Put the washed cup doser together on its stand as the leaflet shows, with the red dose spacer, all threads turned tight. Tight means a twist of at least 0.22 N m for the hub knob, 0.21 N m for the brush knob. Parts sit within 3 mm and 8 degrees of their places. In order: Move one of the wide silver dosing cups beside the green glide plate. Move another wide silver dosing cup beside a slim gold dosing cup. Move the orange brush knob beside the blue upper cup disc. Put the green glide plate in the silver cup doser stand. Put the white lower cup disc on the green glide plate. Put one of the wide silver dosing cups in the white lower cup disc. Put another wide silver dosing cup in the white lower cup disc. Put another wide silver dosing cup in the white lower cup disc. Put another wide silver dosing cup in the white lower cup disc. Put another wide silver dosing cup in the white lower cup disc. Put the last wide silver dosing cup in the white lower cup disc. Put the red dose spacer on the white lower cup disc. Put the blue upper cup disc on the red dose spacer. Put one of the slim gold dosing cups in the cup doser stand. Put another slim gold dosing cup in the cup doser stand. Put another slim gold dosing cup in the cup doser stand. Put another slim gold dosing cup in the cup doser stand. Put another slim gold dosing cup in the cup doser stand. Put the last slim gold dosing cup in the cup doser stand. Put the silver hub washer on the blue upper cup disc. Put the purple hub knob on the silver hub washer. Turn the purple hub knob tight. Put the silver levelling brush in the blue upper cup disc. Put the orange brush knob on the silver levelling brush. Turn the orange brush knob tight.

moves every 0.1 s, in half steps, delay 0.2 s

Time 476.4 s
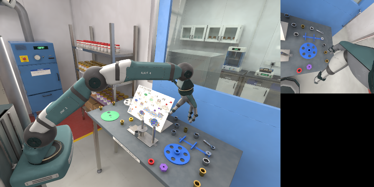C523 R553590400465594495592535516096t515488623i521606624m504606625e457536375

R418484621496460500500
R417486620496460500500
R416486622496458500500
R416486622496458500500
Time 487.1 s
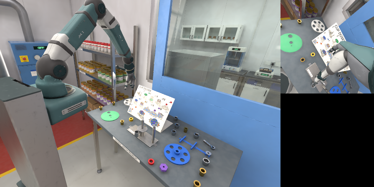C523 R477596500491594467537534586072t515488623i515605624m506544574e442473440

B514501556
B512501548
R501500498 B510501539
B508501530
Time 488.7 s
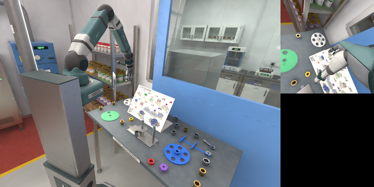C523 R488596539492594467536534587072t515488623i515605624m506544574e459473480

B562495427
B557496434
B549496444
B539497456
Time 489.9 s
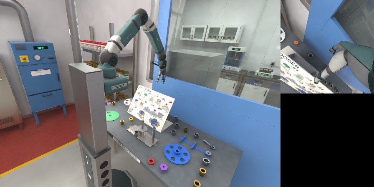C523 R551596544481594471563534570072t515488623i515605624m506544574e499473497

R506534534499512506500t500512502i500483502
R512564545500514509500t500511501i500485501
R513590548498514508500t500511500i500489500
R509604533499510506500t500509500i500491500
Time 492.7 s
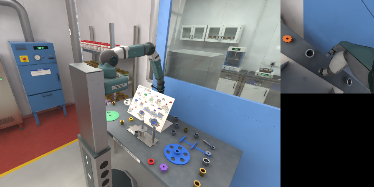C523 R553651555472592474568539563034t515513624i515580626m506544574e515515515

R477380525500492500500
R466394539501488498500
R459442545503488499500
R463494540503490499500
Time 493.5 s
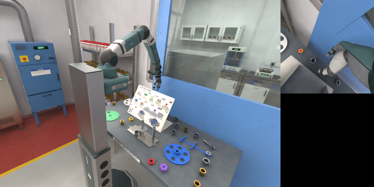C523 R544627566476593473562536570034t515513624i515580626m506544574e506500517

R500584500
R498584499
R498586499
R500584500
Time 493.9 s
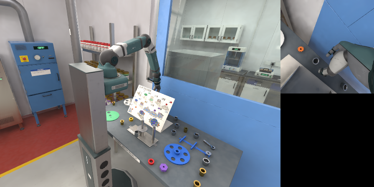C523 R544645566476593472561537570034t515513624i515580626m506544574e509515521

R500568500
R501552498
R501528498
hold
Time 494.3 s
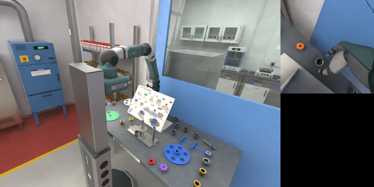C523 R543660566476593472561537570034t515513624i515580626m506544574e510526522

hold
hold
R499504502
R499512502
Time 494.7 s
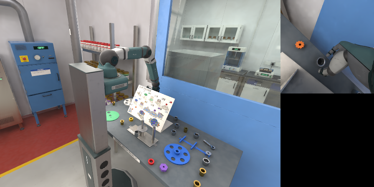C523 R543664566476593473561536570034t515513624i515580626m506544574e510529522

R498528499
R498540499
R500546500
R500544500
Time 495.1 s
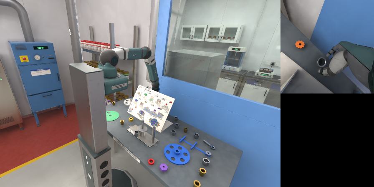C523 R543668566476593473561536570034t515513624i515580626m506544574e510534523

R500528500
hold
R499504497t500501500
hold
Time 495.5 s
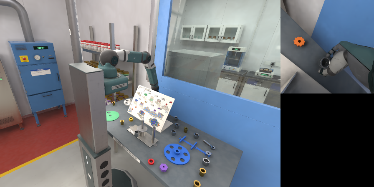C523 R543675566476593473562536570033t515513624i515578625m506544574e510540523

Rt500505500i500495500
hold
Rt500505500i500495500
Rt500499500i500495500
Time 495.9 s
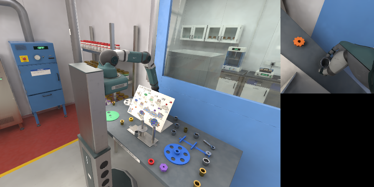C523 R543675566477593473562536570029t515515624i515576625m506544574e510540523

Ri500495500
R500500500t499500500i500499500
Rt500506500i500496499m500500499
Rt501510499i501493498m500500497
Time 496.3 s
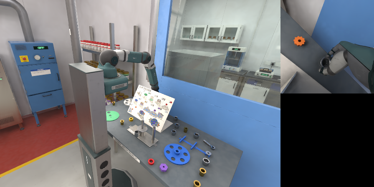C523 R543675566476593473561536570027t515516624i515571626m506544574e510541523

Rt501511499i501491498
R500502500m500500497
Rt500510499i501490498m500500497
R500502500t500510499m500500497
Ri501490498m500500497
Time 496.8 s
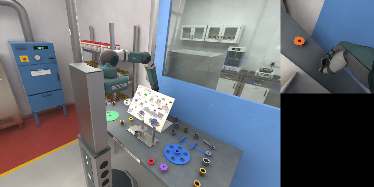C523 R543675566476593473561536570023t515519624i516570625m506544571e510541523

R500498500
R500490500m500500497
R500470500
R500444500m500500497
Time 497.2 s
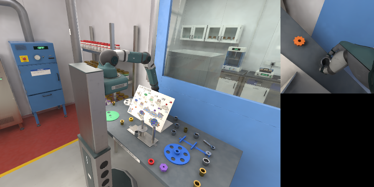C523 R543675566476593473561536570022t515519624i515570625m506544567e510540523

R500412500t501510498i501489498m500500497
R500388500
R500372500
R500366500
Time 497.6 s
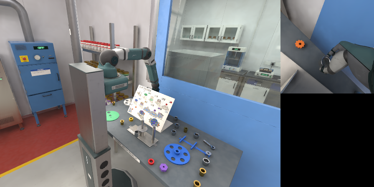C523 R543664566476593473562536570021t515520624i515569625m506544564e510529523

R500362500
R500362500
R498364499
R489368499500498500500
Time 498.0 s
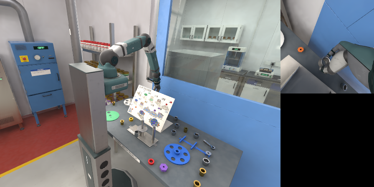C523 R543636566477594474562535570021t515521624i515569625m507544563e507505519

R461378497503494499500
R431398496504488495500
R397440493508484493500
R373484493511480492500
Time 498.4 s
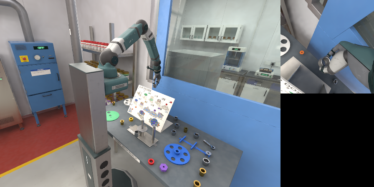C523 R540609566478594474561534572020t515521624i515569625m507544563e499484511

R367514492512476493500
R366524494512474493500
R364530493512474494500
R362532492513472495500
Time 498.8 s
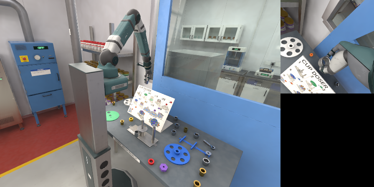C523 R516603564488597479551524582021t516521624i515569625m507544563e485472507

R364540493513470495500
R368550493515470496500t499510498m500501500
R376566494514472498500
R386582492512474499500
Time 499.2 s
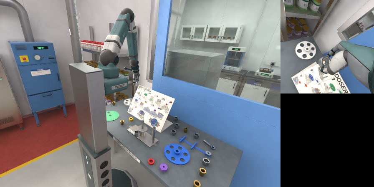C523 R486612562497599488531512594021t515521624i515569625m507544563e472473515

R403598494512476499500
R420612495509480500500
R439622498506486501500
R456628499506490501500
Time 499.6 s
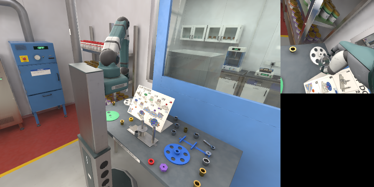C523 R467627561500600496515504599021t514521624i515569625m506545563e465485527

R474624499504494500500
R487612498
R494588499
R496560498
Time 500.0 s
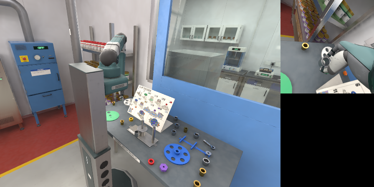C523 R457655561500600500506500600021t514521624i515569625m506545563e460518542

R498530499
hold
R500500500500500500500
Rt502510498
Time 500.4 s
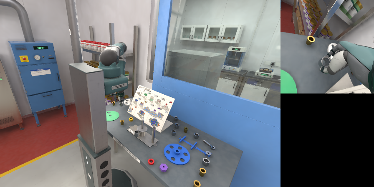C523 R457666561500600500506500600021t514521624i515569625m506545563e460526543

R502502501
R503510504491508505500
R503520504481516511500
R504524506476520513500
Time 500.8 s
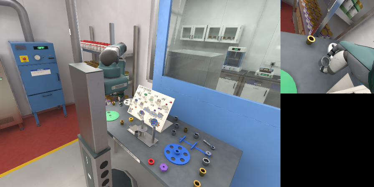C523 R457667561500600499507501600021t515521624i515569625m506545563e460526543

R504526506477518511500
R503526504486512507500
R502524501
R503514499
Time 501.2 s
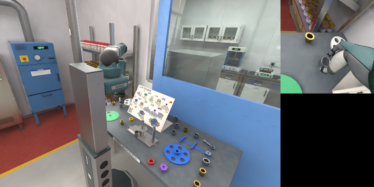C523 R457673561490598483519518596021t515521624i515569625m506545563e461528543

R501506498500500500500
R501504498
hold
R500500500
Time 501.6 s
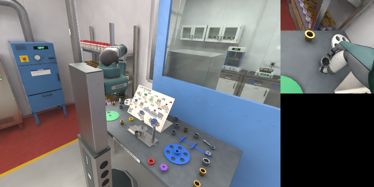C523 R457675561489598483520518596022t516520624i515568625m506545563e461530543

hold
hold
hold
R500500500t499512498i501491498
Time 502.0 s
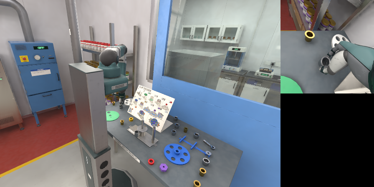C523 R457675562489598483520519596022t516520624i515568625m506545563e461530543

hold
hold
hold
Rt501511499
R500502500t501505499i501496499
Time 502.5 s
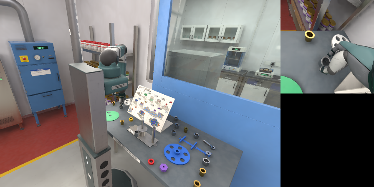C523 R457675562489598483520519596021t514520624i515568625m506545563e461530543

R501504498t500499500i500501500
R501504498t500498500i500503500
Rt500496500i500504500
Rt500492500i500511500m500499503
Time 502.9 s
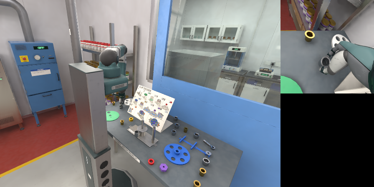C523 R457675561489598483520519596024t515518624i515569625m506545563e461530543

R500500500t500494500m500500506
Rt500498500m500500506
Rm500500506
Rm500499505
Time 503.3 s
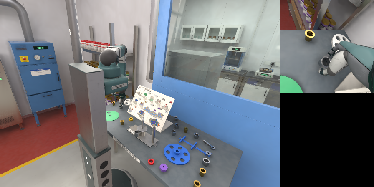C523 R457675561489598483520519596035t515512624i515579625m506544567e461530543

Rm500499504
R500498500
R500492500
R500476500m500500501
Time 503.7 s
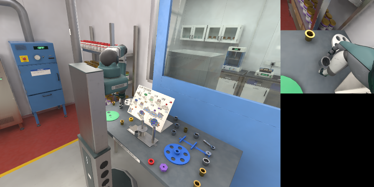C523 R457675561489598483520519596034t515513624i515580625m506544573e461530543

R501456498
R500426500
R500396500
R501376498
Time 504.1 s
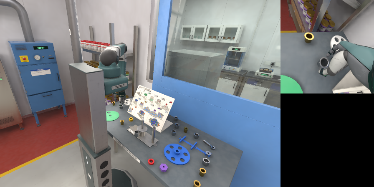C523 R457670561489598483520518596034t515513624i515580625m506543574e461525543

R503368495
R530382483496506498500
R568408468493512497500
R598430456490518498500
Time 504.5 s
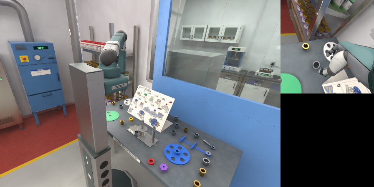C523 R458642561490598484520518596034t515513624i515581625m506543574e462495533

R612440451490522498500
R617444449490524498500
R621446447488524497500
R621448447488522497500
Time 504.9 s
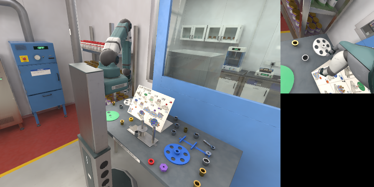C523 R478627552489597480534523591034t515513624i515581625m506543574e475481521

R623448446489524499500
R625446446489524499500
R624444444488522501500
R624446444488522501500
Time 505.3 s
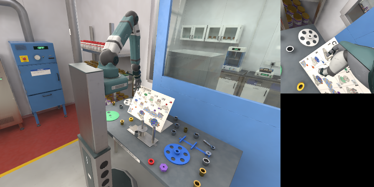C523 R502616541486596475550529582034t515513624i515581625m506543574e486471506

R626446445490520502500
R630454446492520503500
R633464448492520503500
R636480452495518502500
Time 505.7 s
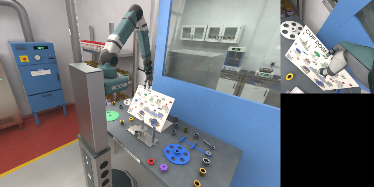C523 R526604530480594471561535571034t515513624i515581625m506543574e493467493

R639498460495518502500
R639518469497518501500
R636534474497516501500
R634546479500514500500
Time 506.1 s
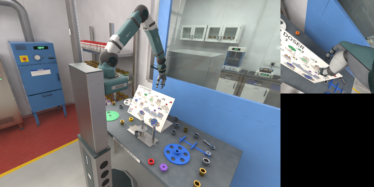C523 R550601522474592470568539562034t515513624i515581625m506543574e501471489

R632552483501514498500
R622560485501512498500
R607568489501510498500
R574578493501506498500
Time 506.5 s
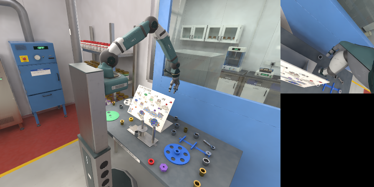C523 R577609519470591472575540553034t515513624i515581625m506543574e518486488

R533588496
R508592497
R501594498
R500594500
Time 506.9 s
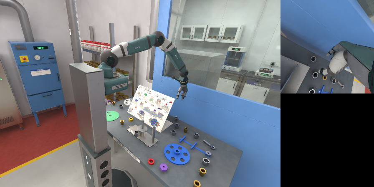C523 R593627517468591474577541549034t515513624i515581625m506543574e530509489

R500594500
R500592500
R498590499
R498580499
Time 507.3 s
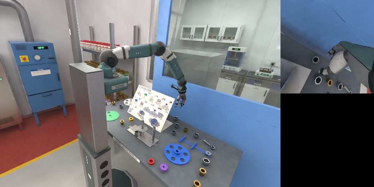C523 R593647517469591474577541549034t515513624i515581625m506543574e533526490

R500566500
R500542500
hold
R500502500
